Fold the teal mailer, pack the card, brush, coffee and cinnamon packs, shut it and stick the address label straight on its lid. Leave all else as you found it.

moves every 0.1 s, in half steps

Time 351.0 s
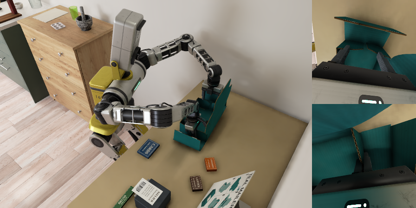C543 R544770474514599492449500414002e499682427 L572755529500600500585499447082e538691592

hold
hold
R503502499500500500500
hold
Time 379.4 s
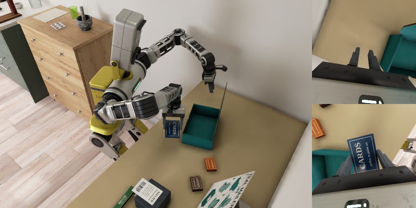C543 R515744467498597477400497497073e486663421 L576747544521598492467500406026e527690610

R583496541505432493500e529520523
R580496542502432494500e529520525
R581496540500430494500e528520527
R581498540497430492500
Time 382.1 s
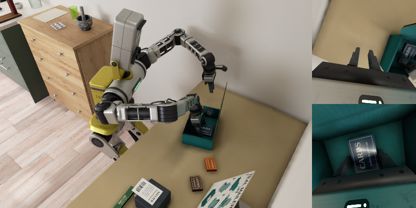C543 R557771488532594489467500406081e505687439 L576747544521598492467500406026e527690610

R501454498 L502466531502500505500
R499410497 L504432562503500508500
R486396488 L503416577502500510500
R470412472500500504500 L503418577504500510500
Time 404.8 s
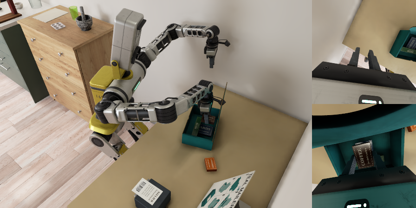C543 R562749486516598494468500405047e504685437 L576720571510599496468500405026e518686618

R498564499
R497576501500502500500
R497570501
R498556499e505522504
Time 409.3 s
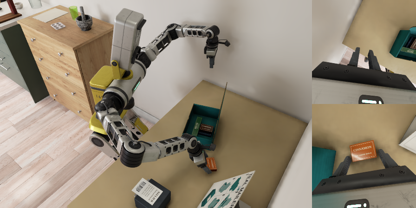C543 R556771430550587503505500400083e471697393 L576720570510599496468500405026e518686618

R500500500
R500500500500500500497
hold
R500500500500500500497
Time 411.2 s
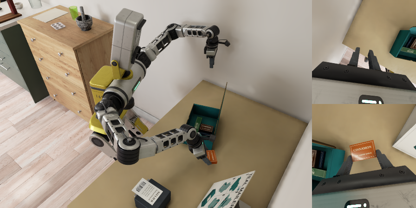C543 R555755431551586502504500400069e468692393 L576720571510599496468500405026e518686618

R511438474498516484500e478476495
R522480446498528473500
R497494460496532479500
R461484495495530491500
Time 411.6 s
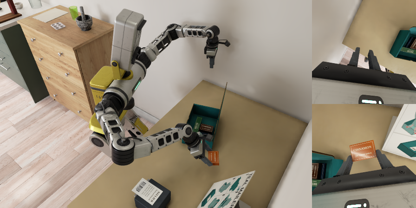C543 R555749424561578489484498401069e463689391 L576720570510599496468500405026e518686618

R434468533492526503500
R424464557492522510500
R440468577495516511500
R467478590498512510500
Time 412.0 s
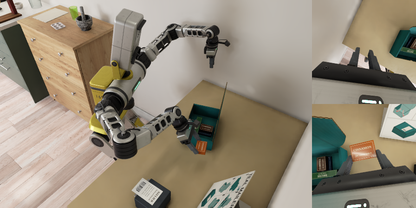C543 R541742437554581477470493405069e466684393 L576720570510599496468500405026e518686618

R502490605502508510500
R528500616506504507500e596476577
R541506621508502506500e594484587
R544506622509500504500
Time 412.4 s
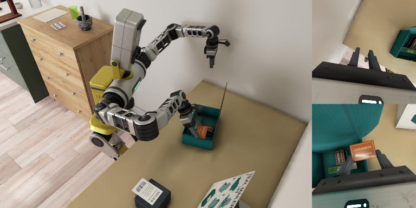C543 R547741462550584478467495406069e485679409 L576720571510599496468500405026e518686618

R546506623509500504500
R546508619509500504500
R535524597
R525536569504498502500
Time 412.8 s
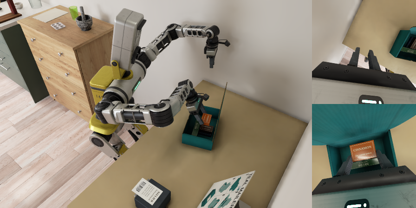C543 R555745485547586482467499406069e499681429 L576720571510599496468500405026e518686618

R514528534
R506510511503500499500
hold
hold
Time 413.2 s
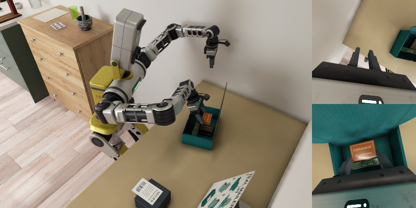C543 R557748488547587483467500406069e502684433 L576720570510599496468500405026e518686618

R501528498
R500556500
R500562500
R501552503
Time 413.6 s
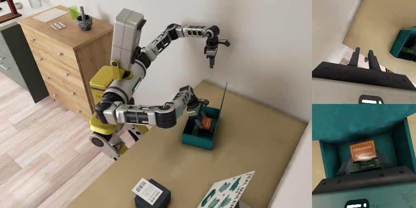C543 R557758488547587483467500406069e503688433 L576720571510599496468500405026e518686618

R500540500
R500528500
R500514500
R500506500500502500508
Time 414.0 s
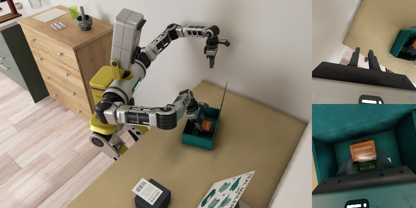C543 R557763488547586483467500406070e504692434 L576720570510599496468500405026e518686618

hold
R500500500
hold
hold
hold
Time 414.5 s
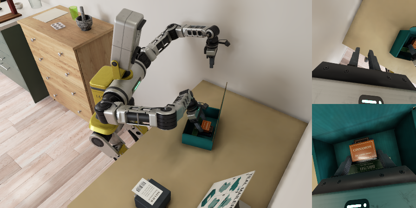C543 R557763488547587483466500406077e504692434 L576720571510599496468500405026e518686618

R497454497502502501500 L507494473494476504500
R494412489508508501500 L512488446490452509503
R484400470523522501500 L514486434489442511500
R475414451540538502482 L514488434489442511506
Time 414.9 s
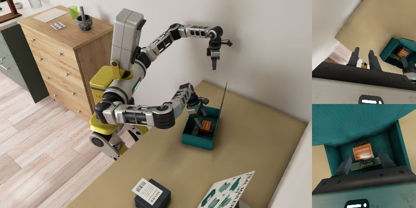C543 R555749485546588486459507409077e501685428 L578718562507600493496493400029e523683612

R469420439548550505500 L514488434488442512500
R466424436549556507466 L514486436488442512500e525476456
R467432434547558513500 L515486437490442513500
R469440433542560518493e440490440 L515486437491442516500
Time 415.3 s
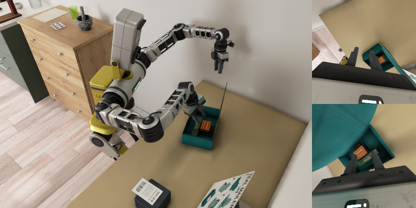C543 R548732471539592502427532440041e488683410 L582715548502599487539487409033e529678602

R478448432536562522500 L514488434491442516500
R489450433533562525500 L514486436491442516500
R511450431532562528500 L515486437493442517500
R534450430531562530500 L515488437495444517500
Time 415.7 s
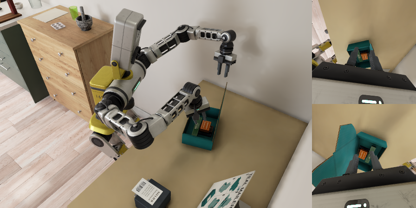C543 R546721456525596512404526488035e480682403 L585712534496598481575490434033e534676590

R552450433526558530500 L514490441495448517500
R558452440524554530495 L512494444496452516497
R547484459517542522500 L508516456497466512500
R534524482510526513500 L502540468500480506500e507508488
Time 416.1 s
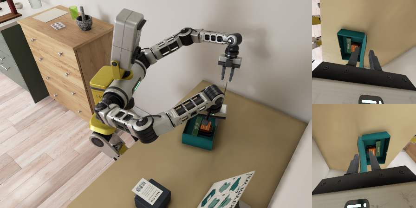C543 R557713444511597523404504529030e486680409 L587712522492597476593498463030e537675580

R519534495504512506500 L498538484e504508500
L498516495e501504503
L499502502498500499500e498500504
L499498502
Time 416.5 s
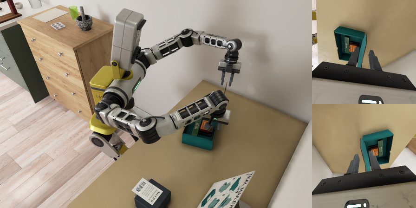C543 R559717444509596525406501534030e487682410 L587717520492597475594499467030e538676580

hold
hold
R501520503 L498518495
R503538508500498500496 L494538489500500500496
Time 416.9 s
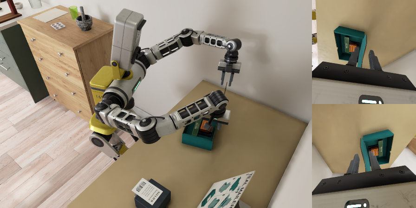C543 R559718444510596524406501534030e487683409 L587718520492597475594499466030e538677580

R505548509 L495548485
R505542509500500500496 L495542487500498500496
R502526505 L495526491
R500508500500500500496 L499508497500500500496
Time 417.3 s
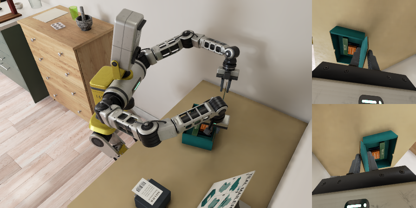C543 R560727446509597524406501533021e488687409 L586726517492597475595499467022e539680581

hold
R500500500500500500496 L500500500500500500496
hold
R500500500500500500496 L500500500500500500496
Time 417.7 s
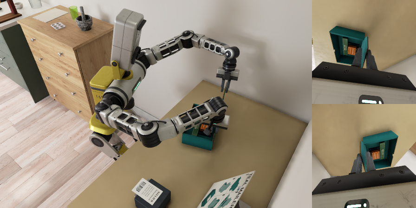C543 R560727445509597524406501533013e488687409 L586727517492597475594499467014e539680581

hold
R500500500500500500497 L500500500500500500497
hold
R497500501500502500497 L497500501500496500497
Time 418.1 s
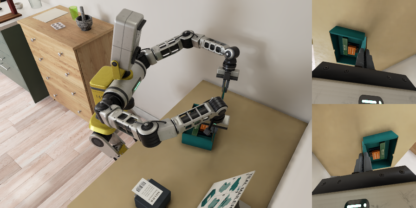C543 R560727445509597524406501533003e488687409 L586727517492597475594499467004e539680581

R491500505498520499500 L490500502501478498500
R484500508499542497500 L481500503499460497500
R479500513498552495506e469482476 L477502503498450495500
R479502513499552493500e472480480 L476502501496448494500
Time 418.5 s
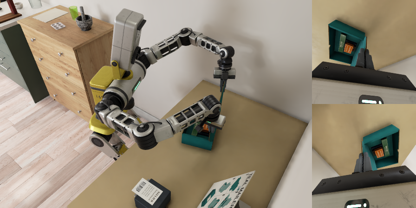C543 R557727447518596520417503556002e483685405 L582727518501596473600497492002e536678588

R480502516500552494500e476482486 L476502501496448494506
R482502516501552492500 L475504498495448496500
R483504519501552492500 L476504496494448493500
R483504519502552490500 L474504496492448492500
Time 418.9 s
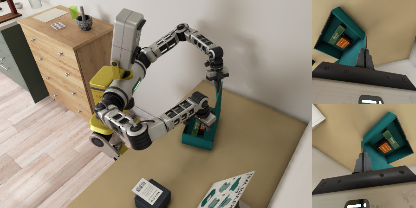C543 R553727450530595511444507583002e478682402 L577727518516595473595492530002e531675595

R483506519503550488500 L474506496490450492500e480478516
R483506521503550488500 L474508494490450492500
R484508522504550486500 L474508494489450491500
R486510522504550484500 L475510492488452493500
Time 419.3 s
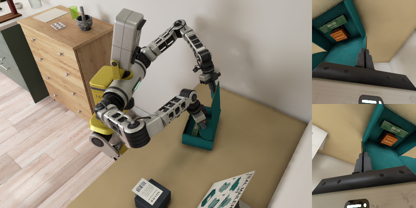C543 R549729454541591500479509597002e477678402 L572729517533591475577490564002e528671598

R486510522504548484500 L475512492486452492500
R486512522506548485500 L473512491484452491500
R486514522509548484500 L473516491483452493500
R484518524511548483500e520488524 L473520491483454495500e501482477
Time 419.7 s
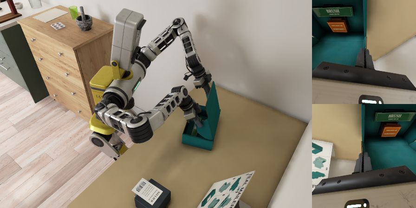C543 R546731459551585487516505599002e480676406 L566731515548585478549495587002e527667596

R482522523511544483500 L471524492480456496500
R480528522511536483500 L469530496481464494500
R473540517505518487500 L468544504488484493500
R469548511499500493500 L469552511497502492500e520538510
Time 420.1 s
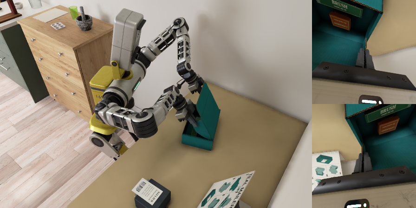C543 R542736463558579479539496592003e484676410 L560736515559578480527504596003e528666593

R478536506497494497500 L482540512503510497500e514536512
R493516501 L495520507508510501511e506516507
L503508503506506502500
hold
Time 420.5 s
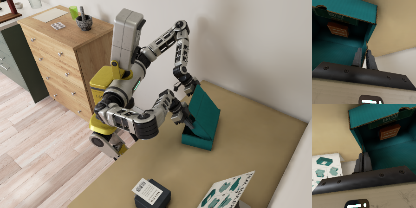C543 R539740464561577479536496593003e485677410 L557741516560577479533500594014e530671594

R503502499501500503500
hold
hold
R503504499501500503490 L480476507
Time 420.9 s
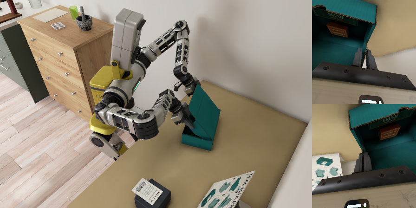C543 R539740464560577479536496593002e485677410 L558741516559578479533500594014e530671594

L460454514502500501500
L463456517505500509500
L481474525507500520500
L504484552503502534500
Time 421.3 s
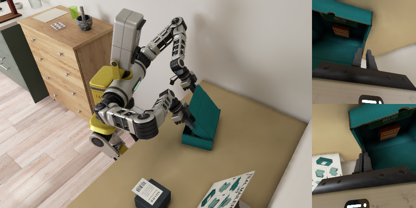C543 R539740464560577480536496593002e485677410 L551733520554582481533500594014e525668600

L523480570499506543500
L536456554493508538500
L544430518490510528495e485504520
L547424487490508520500e504480484
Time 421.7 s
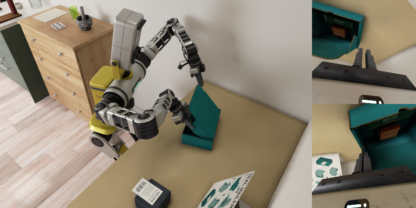C543 R539740464560577480536496593002e485677410 L558724531529592475536513592008e518674612

L547432465489506515492
L547466444491504511500
L544502425492504508500
L542532409493502506500
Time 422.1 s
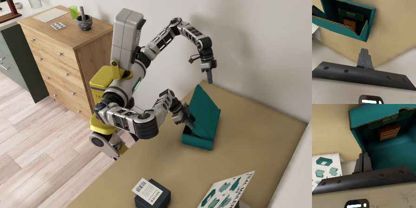C543 R539740464560577480536496593002e485677410 L567715519519593468538523590000e525670601

L541550402494502504500
R501502498 L540558398497500503500
L539558397497500503500e543516403
L530560398493502506500e536524409
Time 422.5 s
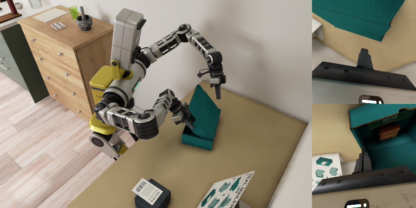C543 R539740464560577480536497593002e485677410 L576726498516592465538527589000e535672582

L517566401490504509500
L499572409486504512500
L484578420485504515500
L485580448488504512500
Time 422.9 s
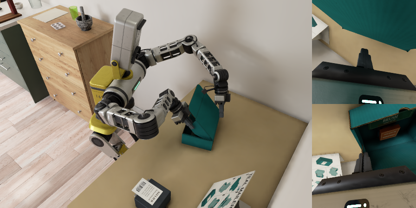C543 R539740464560577479536497593002e485677410 L577741479506590457537538585000e542682566

L490580476494502508500
L493570495
L493556501
R498504495497496503500 L497532503
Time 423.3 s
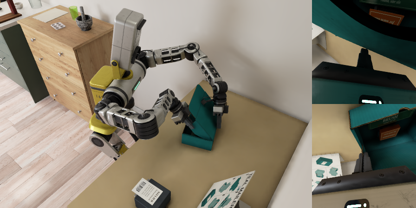C543 R539740464560577480536497593002e485677410 L575756476502589455537542583000e544690564

R496504494494492504512
L499506502
R500500496499498502500
R501498498
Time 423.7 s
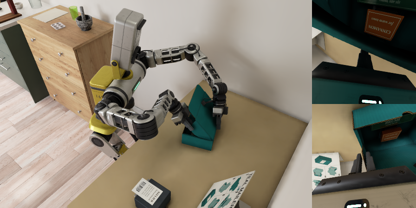C543 R538741463560578480533500595014e484677409 L575757476502589455537542583000e544691564

R497494501
R482472508
R463450515
R460446522
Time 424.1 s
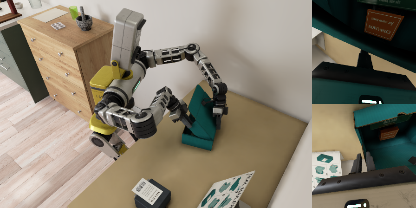C543 R534735465560578480532500595014e482674409 L575757476502589455536542583000e544691564

R469452533e496462524
R480454554e513458547
R486452574500500500495e527458565
R489448589e530458580
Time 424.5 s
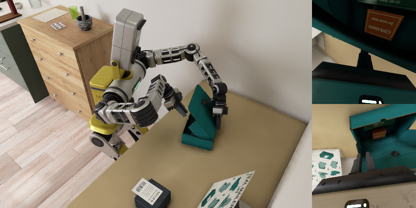C543 R529725476560578480532500595010e484665418 L575757476502589455536542583000e544691564

R495446589500500500490
R509440573499500497500
R522438552498500495500
R532452533499500493500
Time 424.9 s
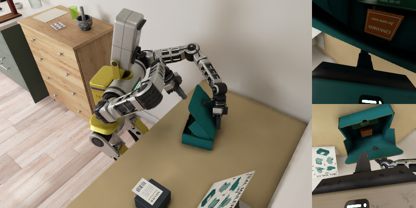C543 R530712492561576478533500594000e488658433 L575757476502589455536541583000e544691564

R534468518499500493500
R523484507
hold
R503500499
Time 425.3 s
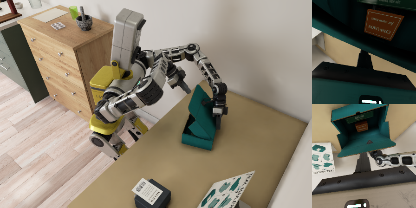C543 R535708494563574478533500594000e488657436 L575757476502589455537541583000e544691564

hold
R503502499
R510508498
R517516496
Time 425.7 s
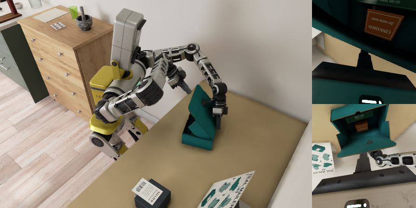C543 R536708494563574478533500594000e489657435 L575757476502589455537541583000e544691564

R516520498 L501502503
R509522499
R497528501
R488532504
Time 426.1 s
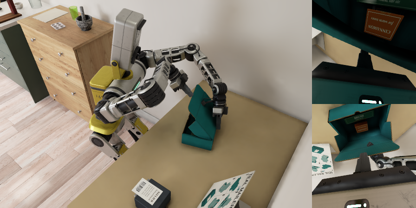C543 R537713494564574478533500594000e490659436 L575757476502589455537541583000e544691564

R485538505 L500502500499500497500
R488544504
R488550504 L500502500499500497500
R490552502
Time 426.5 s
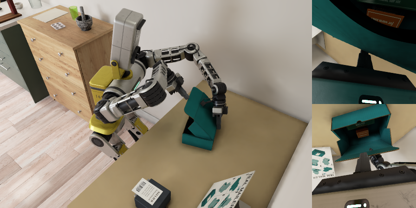C543 R533719496564574478532500595000e492661438 L575757476504589454537541583000e544691565

R496552498 L497504501501502498500
R499550497e512514507 L498504499501502498500
R502548496e511514509 L498506499499500497500
R503544497 L496506498497500497500
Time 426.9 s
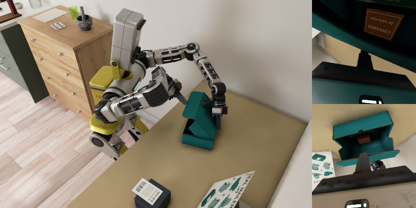C543 R531729496564574478533500595000e495664440 L575757476506588454539541583000e544690565

R506542496 L496506498498500495500
R509542495 L499508497499500493500
R513542495 L499508497497500492500
R516538494 L500510496495500491500
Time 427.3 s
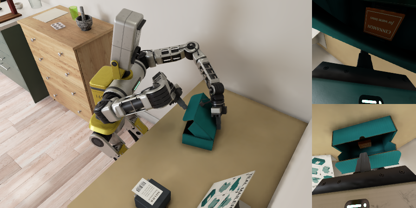C543 R532737495563574478532500595000e498668441 L576757476510587452541540582000e543689566

R518534492 L500510496496500490500
R518530492 L500512496496500488500e497484497
R521526491 L502512494495500487500e496484498
R521522491 L502512494494498489500e498490499
